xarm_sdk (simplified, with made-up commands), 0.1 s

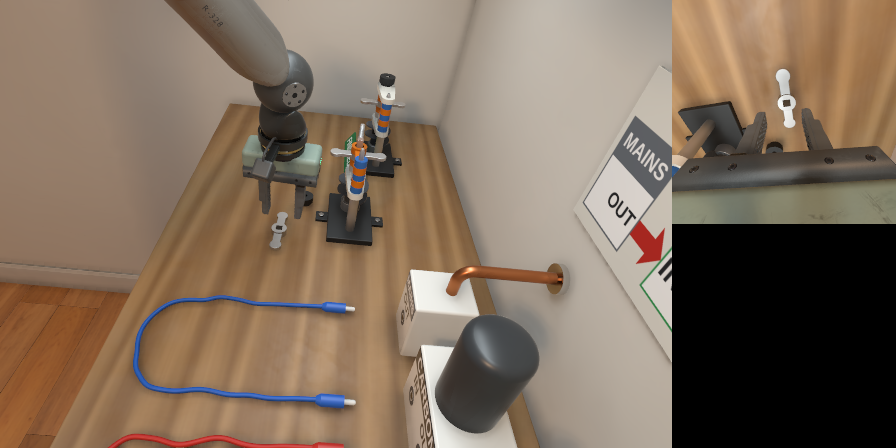R 635 -42 56, 7 6 -100, -58 82 1, 42. Base. Camera 252 -438 493, 62 45 -64, 66 -75 10
arm.set_servo_cartesian([634.7, -42.2, 55.9, 179.7, 5.4, -144.8])
arm.set_gripper_position(328)
base.move(0.0, 0.0, 0.0)

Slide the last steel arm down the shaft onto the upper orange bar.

arm.set_servo_cartesian([630.9, -39.0, 42.9, 179.9, 5.9, -142.8])
base.move(-0.1, -0.1, 0.0)
